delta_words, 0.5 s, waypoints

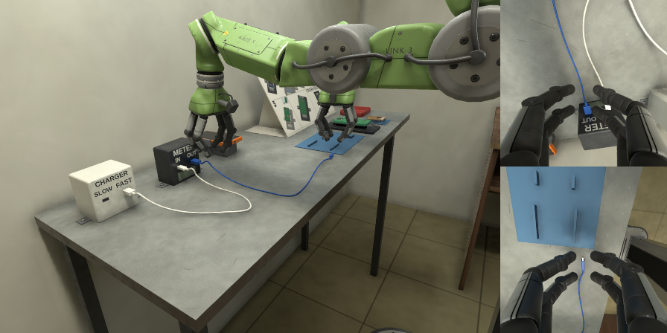R 229 280 883, 0 100 0, 88 0 -48, 20, tips 18 -18 147, 18 18 146, -18 18 146, -18 -18 147. L -108 248 734, -10 99 8, -77 -2 -64, 26, tips 19 21 146, 18 -21 147, -18 -21 147, -18 21 147. Base. Camera 343, -2 38 92, 100 5 0

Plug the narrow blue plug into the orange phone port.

R right 0 close 1t500499500i500500500m500500500r500500500 L right 54 up 23 near 45 tipnear 6 cw 53 tipright 1 close 2t500499501i500501500m500502500r500498500 B500500500
